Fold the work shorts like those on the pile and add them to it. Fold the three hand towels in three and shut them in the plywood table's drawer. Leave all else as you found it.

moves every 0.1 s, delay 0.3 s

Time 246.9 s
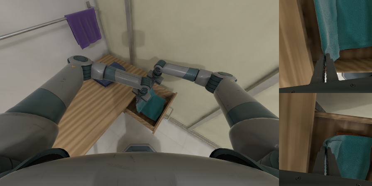C554 R524669388484598512580520444006e601586328 L497669349484598512580520444005e428573340 E500554

hold
R499498499500500501500
hold
L500499499500500501500
R500499499
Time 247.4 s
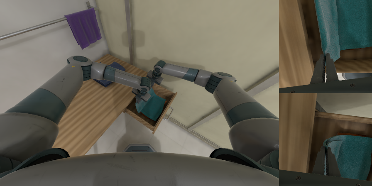C554 R524669389483598512580520444006e600587328 L496669349483598512580521444005e428573340 E500554

hold
hold
hold
R504497497501500501500 L503498496501500501500
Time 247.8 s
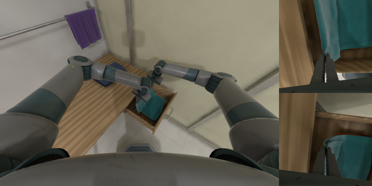C554 R524669388483598512580521444006e601587328 L496669349483598512580521444005e428573340 E500554

R508496494502500502500 L508497494502500502500
R512495492503500503500 L512496491503500503500
R513496491503500503500 L513495490503500503500
R513496491502500504500 L513495490502500503500e522499501
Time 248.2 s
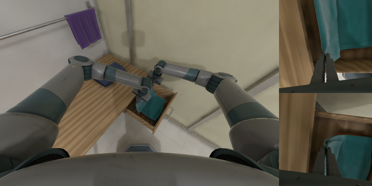C554 R525669388482598512580521444006e601587328 L497669349482598512580521444005e429573340 E500554

R513496491502500503500 L512496491502500503500e522498501
R513497491502499503500 L513498491502499503500
R513500491 L514500490
R514501491501499502500 L515501490501499502500
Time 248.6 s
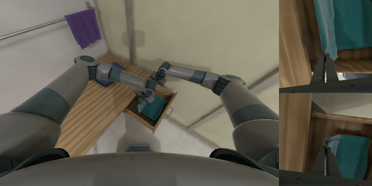C554 R529668385479597515579526444006e608587324 L501668346479597515579526444005e435573341 E500555

R513502491501499502500 L515502490501499502500
R514501491502499502500 L515502490501499502500
R514502490 L515503489502499502500
R515505490 L516505489501499501500
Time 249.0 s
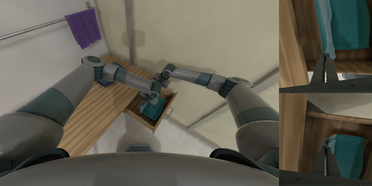C554 R534668383476596516579529446006e615588320 L507668343476596516579529445005e443574341 E500554

R515509490500499500500 L517509488500499499500
R516512490499499499500 L517512488
R516513489 L517513489499499498500
R516513489499499498500 L517513489
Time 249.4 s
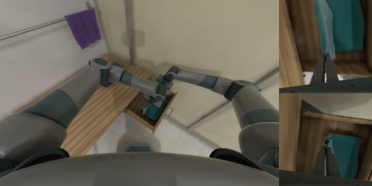C554 R539670380475595517579531447006e620588316 L512670340474595517579531447005e450576340 E500554

R516513489499499498500 L517513488499499498500
R514514491499498498500 L516515489499499498500e513511494
R513517492499499497500 L514517491499499497500
R512519493498499497500 L513519492498499497500
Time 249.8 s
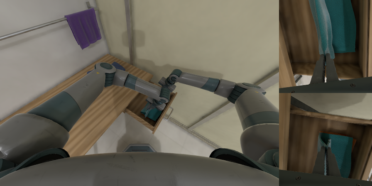C554 R545675376476596516580528447006e624589312 L519675336476596515580529447005e455581337 E500554

R512520493498499497500 L512520492498499496500
R511519493498499497500e497503501 L512519492498499496500
R511519493498499496500 L513519491498499496500
R510518494498499495500 L512518493498499495500
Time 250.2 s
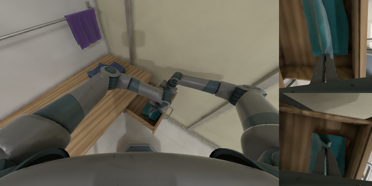C554 R550681374479597513581525447006e625591311 L524681333479597513581525448005e459585335 E500554

R508518495497498494500 L510518493497498495500
R507517495497498494500 L509518495497498494500
R506516496497498494500 L508517494496498494500
R505511497498499495500 L505511496498499495500
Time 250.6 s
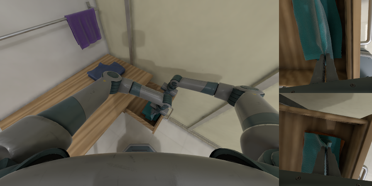C554 R554688372483598510583520448006e624592311 L528688331483598511583520448005e461591333 E500554

hold
hold
hold
R496489501502500503500 L496491501502500503500
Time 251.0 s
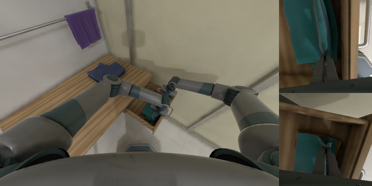C554 R556694370489599507585513449006e621594312 L531693329489599507585513449005e460595331 E500554

R493481503504500507500 L493482503504500507500e512485504
R491473505506500510500 L491474504506500510500
R490472505506499511500 L490472504506500511500
R489474505506499510500 L489474505506500511500
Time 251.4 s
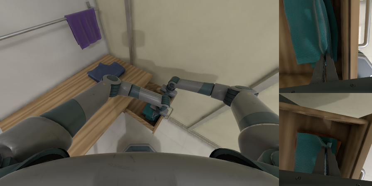C554 R556692371488599508585514449006e621594312 L531692329488599508585515449005e460595331 E500554

R488476506506500510500 L488476507506500510500
R487477507506500509500 L487477507505499509500
R487477507505500509500 L487478507505499509500
R487477507505500508500 L487477507505500509500
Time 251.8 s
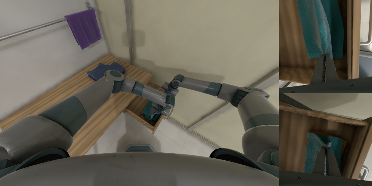C554 R552683373476596514582528451006e626591309 L527684332476596515582529450005e465589333 E500554

R487478507505500508500 L487478507505500509500
R485481508506500508500 L485481509505500508500
R484485510505500508500 L483485509505500508500e505487503
R482488510505500508500 L481488510505500508500
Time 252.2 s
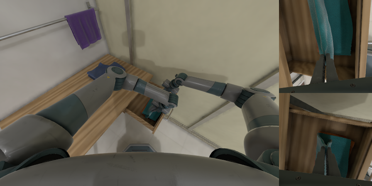C554 R548676375466592520579539452006e630590306 L523676334466592520578540452005e468584334 E500554

R481488511505500508500 L481488511505501508500
R482488510505500508500 L481489511505500508500
R483489509505501507500 L482489510505501507500
R488491506504501505500 L487492506503500505500
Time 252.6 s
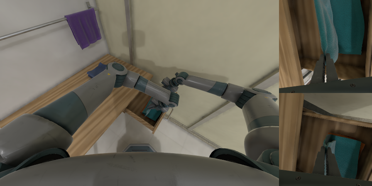C554 R543671379458587525575549455006e630590305 L518671338458587526574550455005e469579335 E500554

R493495503
L497498500
R499499499500500501500
hold
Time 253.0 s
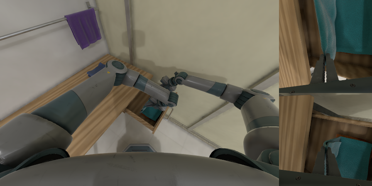C554 R538668382452583530570556457006e630592305 L512668341452582530570557457005e469577336 E500554

hold
hold
hold
hold
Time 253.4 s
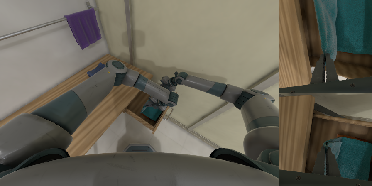C554 R537668382451582530570557457006e630592305 L512668341451582530570557457005e469577336 E500554

hold
hold
R501504499 L501504498
R504509497 L503509497
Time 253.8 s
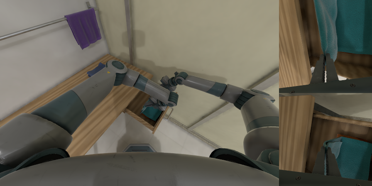C554 R537668382451582530570557457006e630592305 L512668341451582530570557457005e469577336 E500554

R509512493 L509512493
R515510490 L514511489
R518509487 L518510486501500500500
R519509486 L520510485
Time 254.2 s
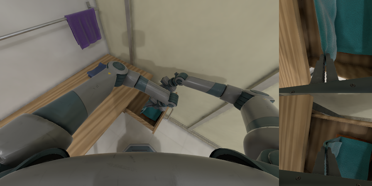C554 R538669382451582530570557457006e630592305 L513669341451582530570557457005e470578335 E500554

R519512486500500499500 L520512486500500499500
R519515486499500498500 L520515486499500498500
R519517486499500497500 L519518487498500497500e513510489
R519519487498500496500 L519519487498501496500
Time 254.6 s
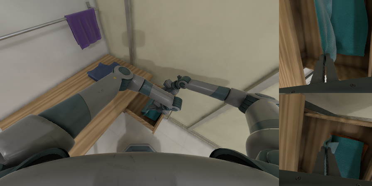C554 R545674378451582530570557457006e633593300 L519674337451582530570558457005e476582332 E500554

R517520488497500494500 L516520488497500494500
R514520490495500492500 L514520490496500492500
R512521491494500491500 L511521491494500490500
R510520493494500490500 L510521492493500489500
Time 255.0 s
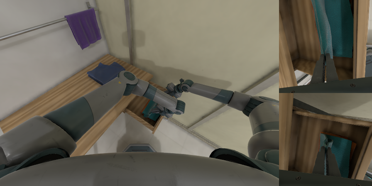C554 R552680373455584528572554456006e636593296 L526680332454584528572554456005e482586328 E500554

R508518494492500487500 L507519494492500486500
R506516495490500484500 L505516495491500484500
R503514496489500481500 L503514496489500482500
R503512498490500481500e468498534 L503512497489500482500
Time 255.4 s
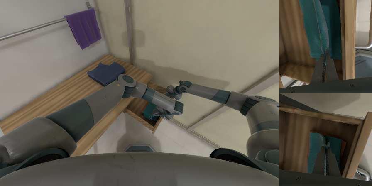C554 R556688371464590522577543452006e635594298 L531688330464591522577542453005e480591327 E500554

R502507498493500486500e476498525 L502508498492500487500
R502502499496500493500
R501500498
hold
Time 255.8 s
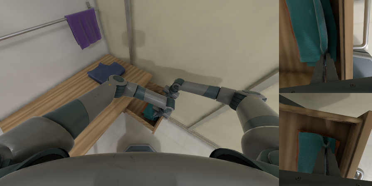C554 R558693370483598511583520449006e627595306 L532693329483598510583520449005e467594329 E500554

hold
R499499499500500499500
L498499499500500499500
hold
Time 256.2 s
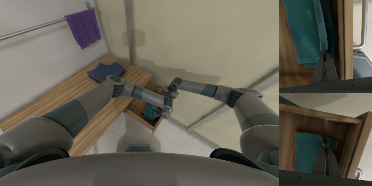C554 R558694369486599508584516448006e624594309 L533694328486599509584516448005e463595330 E500554

R501499498498501497500 L499500499498501497500
R503500497497502495500 L500500499497502495500
R505500496496503493500 L500501499495503493500
R505501496496503493510 L500501498496503493510e485500503
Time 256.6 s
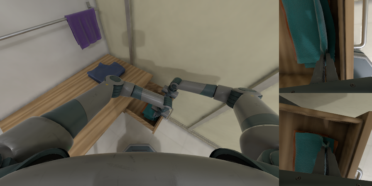C554 R558694369487599508584516448006e624594309 L533694328487599508584516448005e463595330 E500554

R504500496497503495508 L500501498497503495508
hold
R501499498499501498497
R500499499500500499500
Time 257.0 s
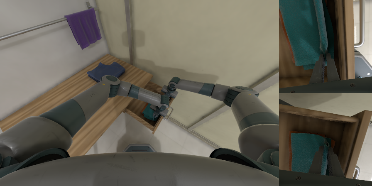C554 R560694368494600504583507445015e621594311 L533694328494600504583507445015e459596331 E500554

hold
R499499499500500500515 L499499499500500500513
L499499499
hold
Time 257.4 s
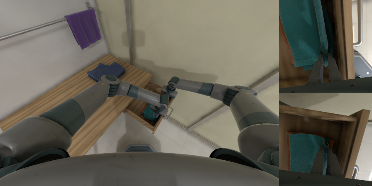C554 R560695368496600503583505444011e620594312 L533695328495600503582506444013e457596331 E500554

hold
hold
hold
hold
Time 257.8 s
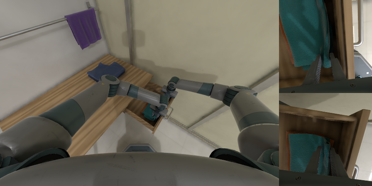C554 R560695368496600503583505444026e620594312 L533695328495600503582506444026e458596331 E500554

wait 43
R499497499 L499498499
R499492499 L499493499
R500487499 L499487499
R500482499 L500482499
R499481499 L500481499
R499481499 L500481499
R499480499500500500506 L498480500500500500506
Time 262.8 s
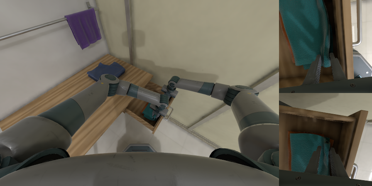C554 R560693368496600503582505444026e621593312 L533693328495600503582506444026e457595332 E500554

R496474499500501500500 L494475500500501500500
R492468498500503500508 L488469500500503500506e487479511
R489464497500504500500 L484464501500504500500
R488463496500504500506 L482463501500504500506
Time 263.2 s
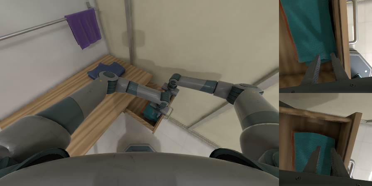C554 R560686368496600503582505444032e623590312 L533686328496600503582506444032e456591333 E500554

R488462496500504500500 L482463501499504500500
R488463496500504500506 L482463501500504500506
R489463497499504500500 L483463501499504500500
R488464496499505500507 L482463501500505500507
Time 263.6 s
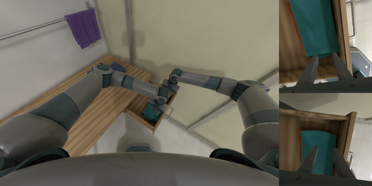C554 R557673367496600504580506440044e624586313 L528673328496600504580506440044e451584337 E500554

R486467494500508500500e497486508 L476468502500508501500e479473507
R483471489501511500508 L471472503501511501508
R481474487501513500500 L466475505501513501500
R480476486501514501507 L465476505501514501507
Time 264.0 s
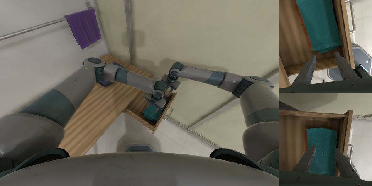C554 R553661366496600503576506436057e625581315 L522661329496600504576505436057e444576340 E500554

R480476487501514501500 L465476505501514501500
R480476487501514501508 L465476505501514501508
R481476487501514501500 L466476505501514502500
R482477487501513501500 L467477505501514502500
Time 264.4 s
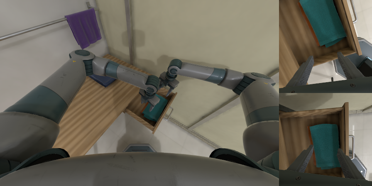C554 R547652362496600506565507425072e624578317 L511652331496600506565507425072e434567342 E500554

R487484490500509501500 L477484503
hold
hold
L499499499
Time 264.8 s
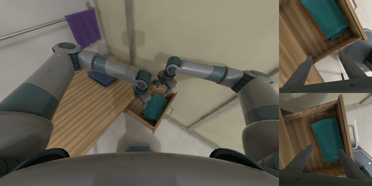C554 R542645358496600508553509416080e622576319 L501645333496600508553509416080e423559342 E500554

L499499499500500500500
L499499499
hold
B505502507
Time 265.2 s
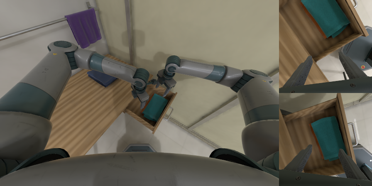C554 R540643357495600507550509414080e621576320 L498644333496600508550509414080e420557342 E500554

B514505521
B524508536
B532511548
B539514559
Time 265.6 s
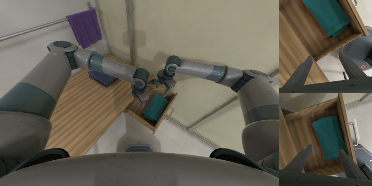C554 R540643358495600508550509414080e622576319 L498643334495600508550509414080e420557343 E500555

R498499499500501499500 B544517568
B547518573
B548518574
B547518573
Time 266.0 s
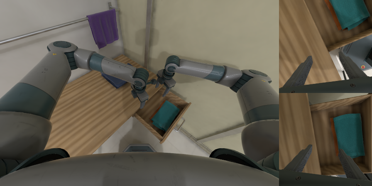C554 R539644358495600507550509414080e624576315 L498644334495600508550509414080e423557341 E500555

B544517569
R500498498 B539515561
B533512550
B525509538
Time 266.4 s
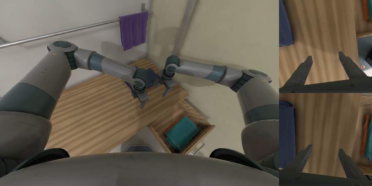C554 R540644357496600507549508413080e624576314 L498644333496600508550509414080e423557340 E500554

B515505524
hold
hold
hold
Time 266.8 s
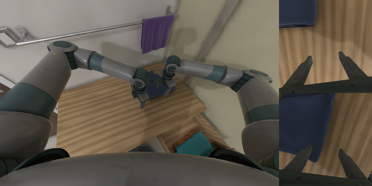C554 R540643356496600507549508413080e623576317 L498644332496600508550509414080e422557340 E500554

hold
hold
hold
hold
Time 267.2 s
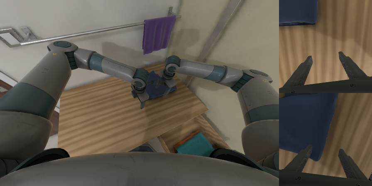C554 R540643357496600508549509413080e621576321 L498643333496600508550509414080e419557342 E500555

hold
hold
hold
hold
